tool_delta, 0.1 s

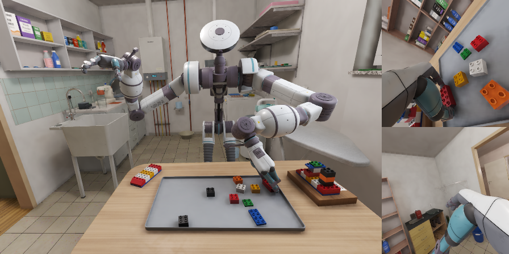R -403 -13 862, 11 54 -84, -85 -39 -36, 119, tips 21 -14 152, 30 130 154, 6 130 155. L 303 457 640, 41 91 5, -17 2 99, 39, tips 21 -16 153, 21 -97 155, 9 -54 92. Camera 482, -1 29 96, 100 5 0

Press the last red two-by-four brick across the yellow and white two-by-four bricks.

R500500500t500500500 L500500500500500500483t502470495i504530494m500501496
